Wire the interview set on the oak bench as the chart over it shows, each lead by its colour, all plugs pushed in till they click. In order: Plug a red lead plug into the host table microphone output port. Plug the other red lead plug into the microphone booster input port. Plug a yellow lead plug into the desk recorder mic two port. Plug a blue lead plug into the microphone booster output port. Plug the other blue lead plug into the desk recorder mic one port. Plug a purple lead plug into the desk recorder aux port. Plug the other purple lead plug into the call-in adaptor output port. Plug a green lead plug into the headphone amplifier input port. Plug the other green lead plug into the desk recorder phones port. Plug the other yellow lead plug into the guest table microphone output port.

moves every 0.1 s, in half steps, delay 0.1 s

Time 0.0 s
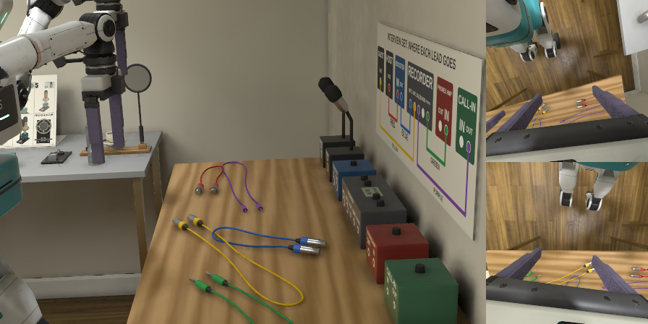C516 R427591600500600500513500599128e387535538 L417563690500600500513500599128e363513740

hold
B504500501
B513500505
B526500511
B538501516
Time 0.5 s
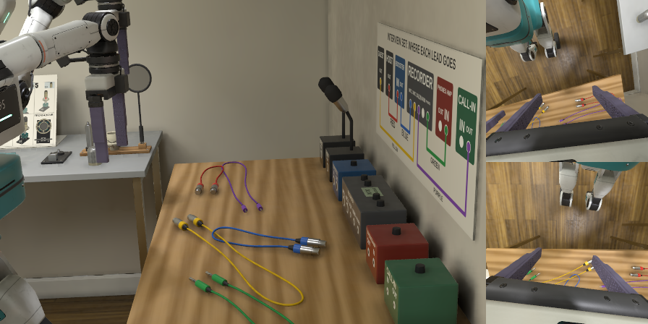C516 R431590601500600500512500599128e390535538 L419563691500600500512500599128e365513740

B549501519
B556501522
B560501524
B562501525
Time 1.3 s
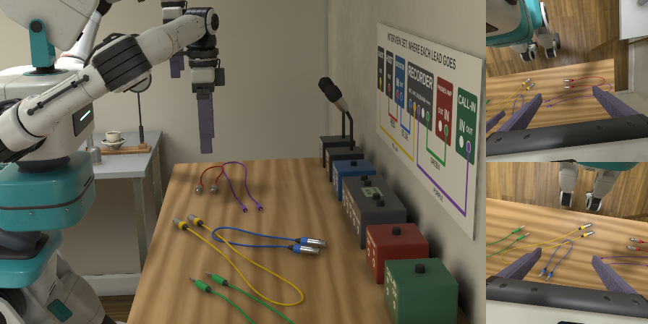C516 R483591613500600500498500600128e448535545 L459563700500600500498500600128e397513741

B529500512
R497498498 B516500507
L498498499 B505500505
B500500513
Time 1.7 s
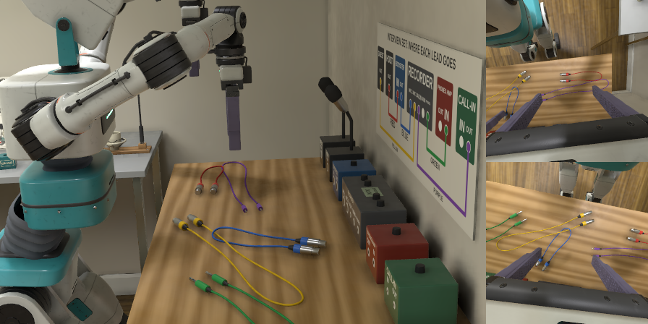C516 R495591617500600500495500600128e465535548 L468563704500600500495500600128e406513743

B499500528
R500500503 L499502502 B500500544
B500500557
R500500503 L499500502 B500500565
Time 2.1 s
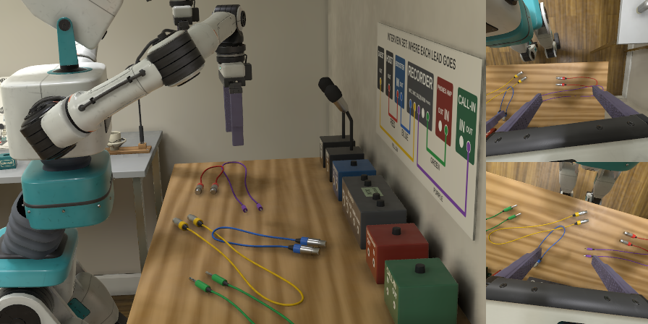C516 R495591628500600500485500599128e471535555 L460563711500600500485500599128e397513744

L499498502 B501500567
B501500564
B500500558
B500500547
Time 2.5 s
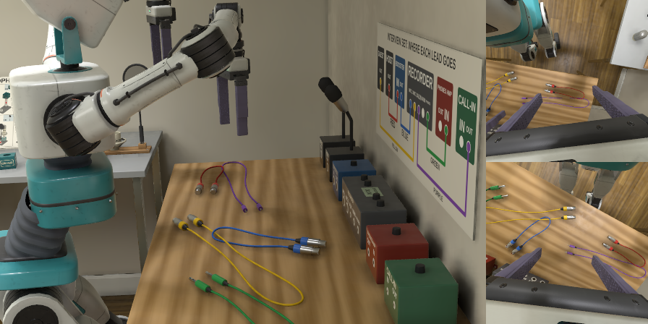C516 R493591650500600500466500594128e485535574 L442563725500600500466500594128e374513745

B500500533
R501500498 B500500516
R502500497 L504500498
hold
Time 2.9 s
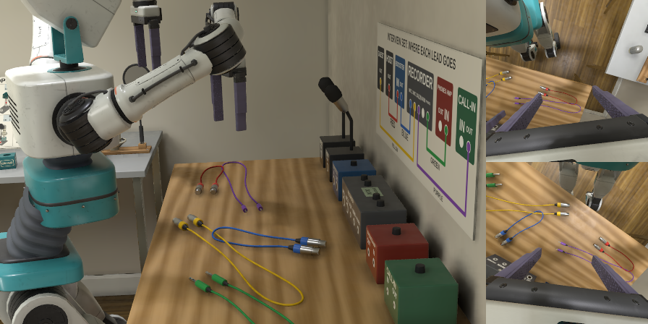C516 R491591659500600500458500591128e491535585 L434563730500600500458500591128e362513743

hold
hold
R508504499501514498460 L487502510498494496460
R518508497504530498460 L473504522495486491460
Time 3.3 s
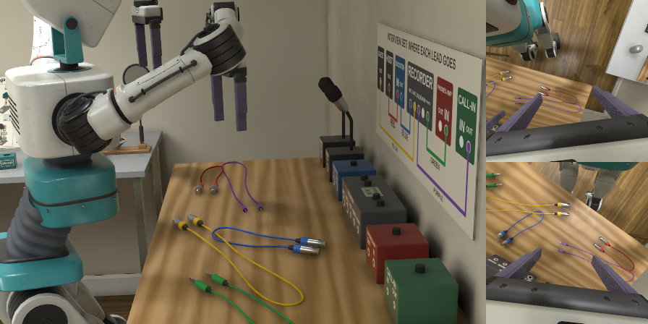C516 R492591659500600500459500591128e490535584 L434563730500600500458500591128e363513743

R526512493508544496460 L459510532490478487460
R535516492509558495460 L454518535485472483500
R542520490511570496460 L457526532478470480500
R546520488514576496460e497500465 L468534528472470480460
